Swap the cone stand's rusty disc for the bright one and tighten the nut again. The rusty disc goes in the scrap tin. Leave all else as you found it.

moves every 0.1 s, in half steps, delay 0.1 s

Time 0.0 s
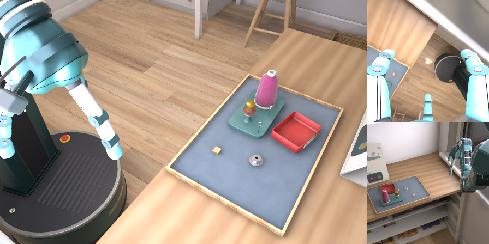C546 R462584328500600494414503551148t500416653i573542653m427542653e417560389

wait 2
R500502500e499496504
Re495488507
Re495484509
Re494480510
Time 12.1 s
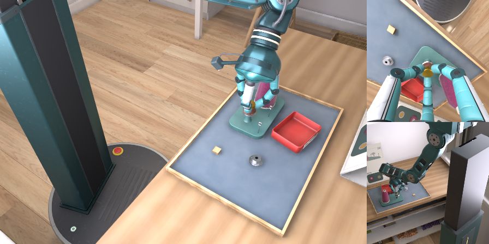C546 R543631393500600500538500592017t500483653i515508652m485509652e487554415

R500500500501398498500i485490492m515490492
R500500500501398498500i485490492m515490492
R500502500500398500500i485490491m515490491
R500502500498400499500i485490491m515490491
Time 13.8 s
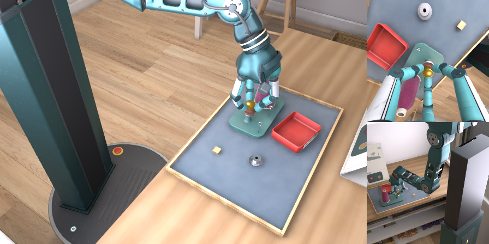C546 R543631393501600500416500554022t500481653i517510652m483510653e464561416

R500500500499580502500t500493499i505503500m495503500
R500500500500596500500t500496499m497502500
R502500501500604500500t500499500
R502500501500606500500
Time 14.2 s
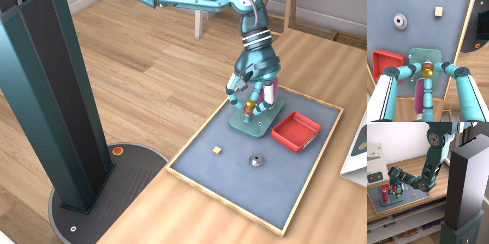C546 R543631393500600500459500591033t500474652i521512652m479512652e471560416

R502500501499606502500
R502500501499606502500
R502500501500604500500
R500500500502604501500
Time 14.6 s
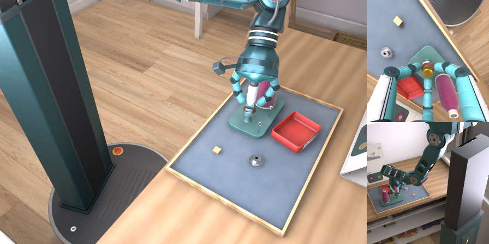C546 R543631393501600499537500593033t500475653i522512652m479512652e486555416

R500498500502606501500
R501498498502606501500
R501500498502604501500
R501500498502604501500
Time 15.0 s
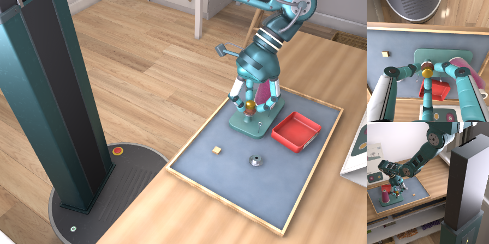C546 R543631393501600499592500539033t500475653i522512652m479512652e499547411

R500498500502604501500
R498498499502606501500
R499500497500606500500
R501500498500604500500
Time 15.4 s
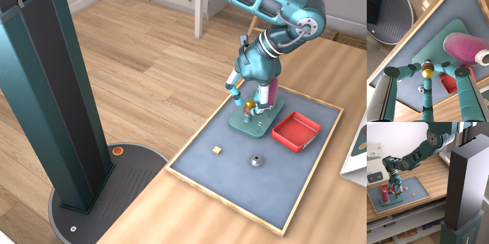C546 R543631393500600500592500461033t500475653i522513652m479512652e503543403

R500500500500604500500
R498500499501604498500
R498500499501604498500
R498500499501604498500
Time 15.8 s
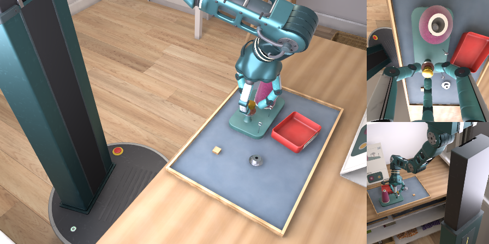C546 R543631393499600500537500407033t500475653i522513652m479512652e493549401

R498502499501606498500
R498502499500606500500
R499500502500604500500
R499500502498604499500
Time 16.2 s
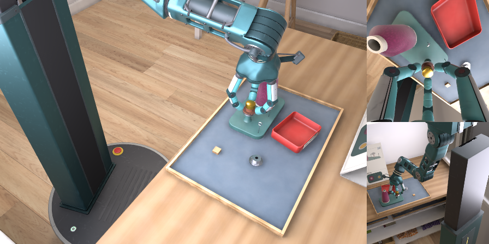C546 R543631393499600500459500409033t500475653i522513652m479512652e479556405

R498502499498604499500
R500500500499602497500
R500500500499586497500
R500500500498566499500
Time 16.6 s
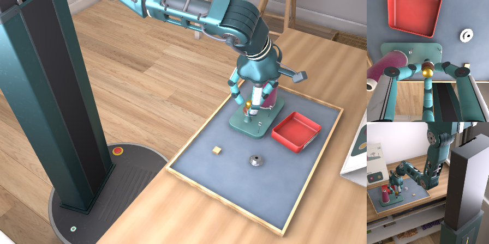C546 R543631393500600501407500464033t500475653i522513652m479512652e467561412

R502500501498538499500
hold
hold
hold
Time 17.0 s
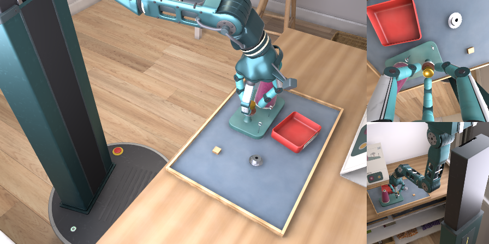C546 R543631393501600500400501495033t500475653i522513652m479512652e464561414

hold
R498500499
R496502499
hold
hold
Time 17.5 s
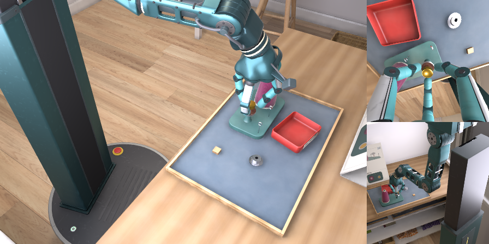C546 R543631393501600500400501495033t500475653i522513652m479512652e464561414

hold
Rt500505500i496498500m504498500
hold
R500500500500498500500t500505500i496498500m504498500
R500500500500496500500t500505500i496498500m504498500
R500500500500486500500t500505500i496498500m504498500
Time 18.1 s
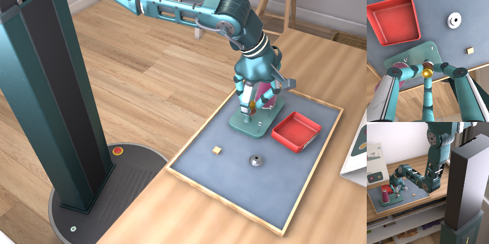C546 R543631393501600500400501494025t500479653i518511652m482510652e464561414

R499500502500474500500t500500499i496498500m504498500
R499500502500454500500t500499499i496497500m500500499
R498500499500434500500t500505498i497498498m503498498
R501500498502416501500t500510497i493496496m507496497
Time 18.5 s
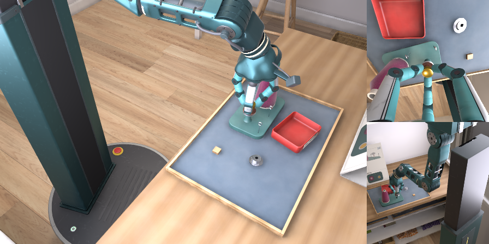C546 R543631393500600500403500474021t500480653i516509653m484509653e465561413

R502500501501402503500t500513496i489494494m511493495
R500500500500396500500t500512495i488493493m511493494
R500500500500396500500
R500498500500396500500
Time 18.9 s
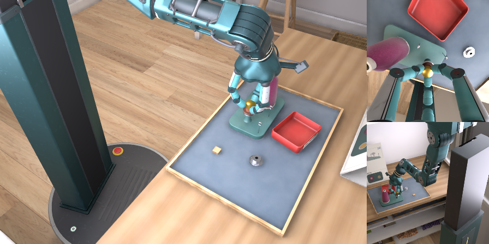C546 R543632393500600500443500418017t500482653i515509652m486508652e475558407

R500498500502396501500
R500498500501396503500
R499498502499396502500
R499498502500396500500
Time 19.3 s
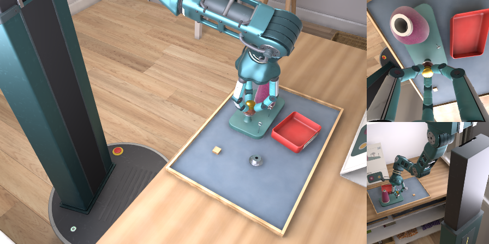C546 R543632393500600500518500402017t500482653i515509652m486508652e489551401

R499498502500396500500
R499498502499396502500
R499498502499396502500
R499498502500396500500
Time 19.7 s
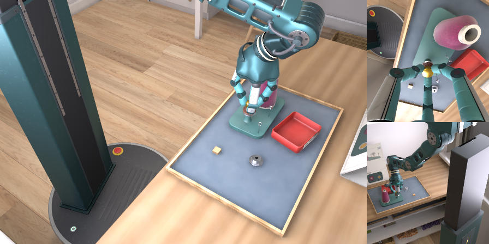C546 R543631393500600500582500443017t500482653i515509652m486508652e501544402

R497498501500398500500
R497498501498396499500
R497498501498396499500
R497498501498396499500
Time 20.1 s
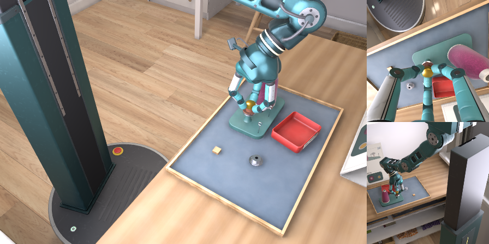C546 R543631393500600501598500518017t500482653i515509652m486508652e502545408

R497498501498396499500
R497498501499396497500
R496498499499396497500
R496498499499396497500
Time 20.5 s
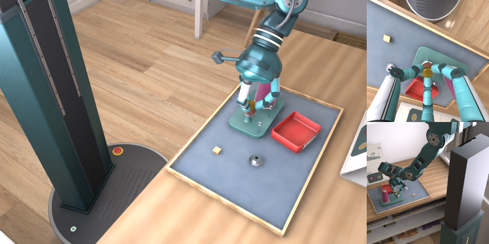C546 R543631393499600500557500582017t500482653i515508652m486508652e491552414

R498498499499396497500
R498498499501396498500
R498498499501394498500
R498498499501394496500
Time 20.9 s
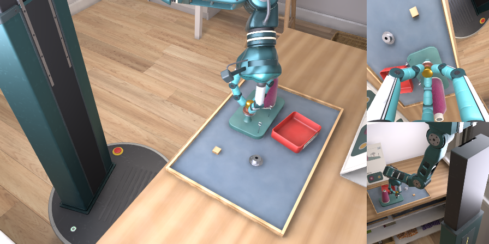C546 R543631393499600500482500598017t500482653i515508652m485508652e476559416

R498498499501398496500
R499498497500414496500
R499498497500434496500
R501496498501462496500
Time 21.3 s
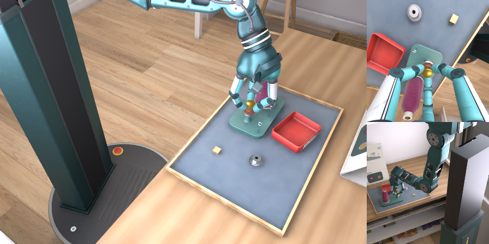C546 R543631393499600500421499561017t500482653i514508652m486508652e466561416

Ri490493494m511492494
hold
hold
Rt500506497i495496497m506496497
R501498498501504498500t500501500i499500500m501500500
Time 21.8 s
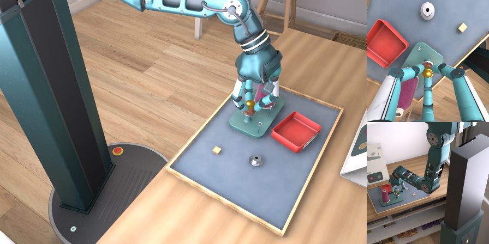C546 R543631393499600500412500547017t500482653i514508652m486508652e464561416

R501498498501512498500t500499500i501500500m499500500
R501498498501522498500t500499500i501501500m499501500
R500498500501540498500t500498500i502501500m499501500
R502498501501560498500t500498500i503502500m498501500
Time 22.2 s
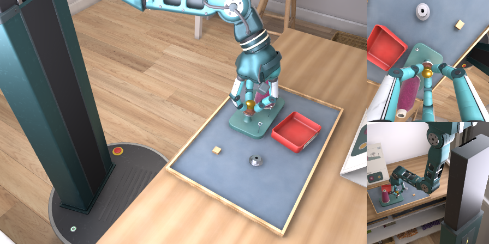C546 R542631393500600500418500557022t500480653i516509652m483510652e464561416

R502500501500582500500t500494499i505503500m495503499
R502500501500596500500i505503500m494503499
R504498501500604500500t500497499m496502500
R504498501500606500500m499501501
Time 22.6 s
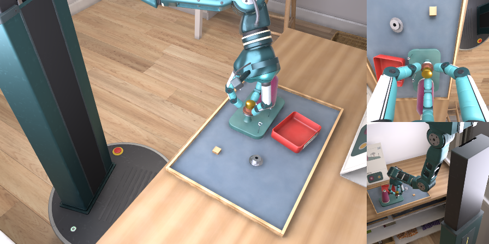C546 R542631393500600500468500595033t500474652i521512652m478513652e471560416

R502500501499606502500t500501500
R500500500499606502500
R502500501500604500500
R502500501502604501500
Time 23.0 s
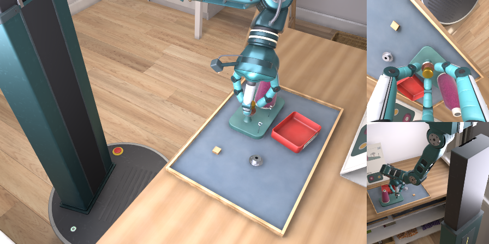C546 R543631393501600499546501589034t500475652i522513652m478513653e486555416

R500498500502606501500
R501498498502606501500
R501500498502604501500
R500500500502604501500
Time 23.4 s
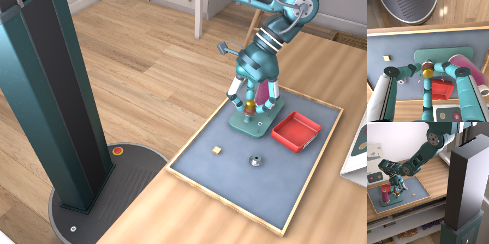C546 R543631393500600499596500529034t500475652i522513652m478513653e499547411

R500498500502604501500
R501498498500606500500
R501500498500606500500
R500500500501604498500
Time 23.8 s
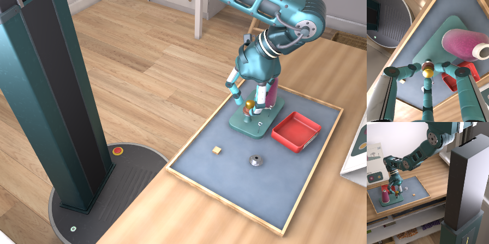C546 R543631393499600499588500452034t500475652i522513652m478513653e503543403

R498500499501604498500
R498500499501604498500
R500500500501606498500
R498500499500606500500
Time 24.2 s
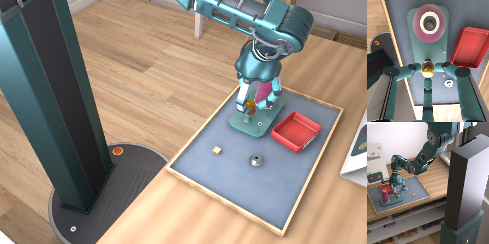C546 R543631393500600500528500404034t500475652i522513652m478513653e493549401

R498502499500604500500
R498502499501604498500
R500500500501604498500
R500500500500604500500
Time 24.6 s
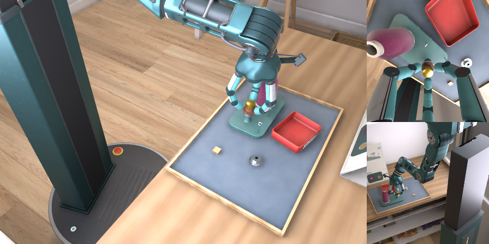C546 R543631393499600500450500413034t500475652i522513652m478513653e479557405

R498500499498604499500
R497500501498602499500
R499500502498588499500
R502500501499566497500
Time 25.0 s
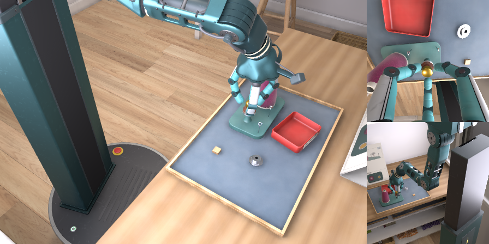C546 R542631393499600501404500472034t500475652i522513652m478513653e467561412

R502502501499538497500
hold
hold
hold
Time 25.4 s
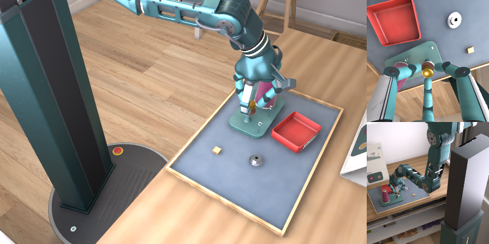C546 R543631393501600501400501496034t500475652i522513652m478513653e464561414

Rt500504500i496498500m504497500
R498500499499498502500
Rt500505500i496498500m505497500
R500500500500496500500t500504500i496498500m505497500
R500500500500486500500t500504500i496498500m505497500
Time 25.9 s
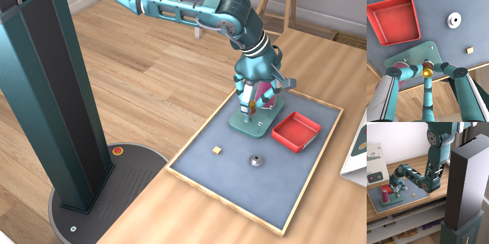C546 R543631393500600500400500495025t500479652i518511652m482510653e464561414

R500500500500474500500t500499500i496498500m502499500
R500500500500454500500t500499500i496498500m500500499
R500500500500434500500t500504499i497498499m505497498
R500500500500414500500t500508497i493496496m509495496
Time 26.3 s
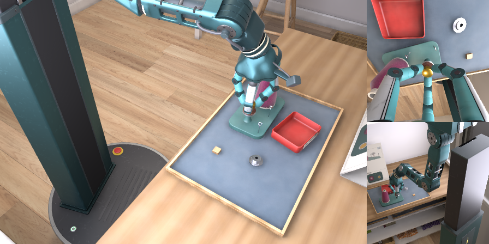C546 R542631393500600500403500474021t500479653i515509653m484509653e465561413

R502500501500402500500t500511495i488493493m513492493
R503500499502398501500t500511495
R502498501502396501500i488493493
R502498501500396500500
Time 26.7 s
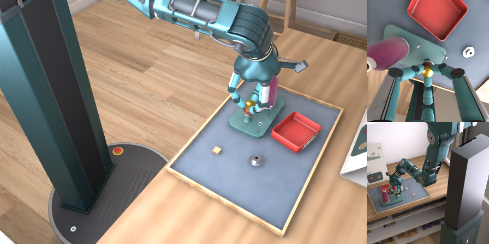C546 R542631393500600500443500418017t500482652i515508652m486508652e475558407

R502498501500396500500
R501498503499396502500
R501498503499396502500
R499498502499394502500
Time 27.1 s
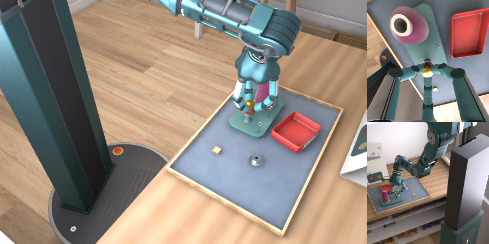C546 R543631393501600500517500402017t500482652i515508652m486508652e489552402

R499498502499394502500
R499498504499396502500
R499498504499396502500
R497498501497396501500
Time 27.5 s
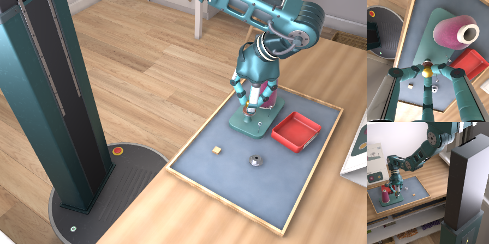C546 R543631393501600501582500443017t500482652i515508652m486508652e501545402

R497498501497394501500
R497498501497394501500
R497498501498396499500
R496498500498396499500
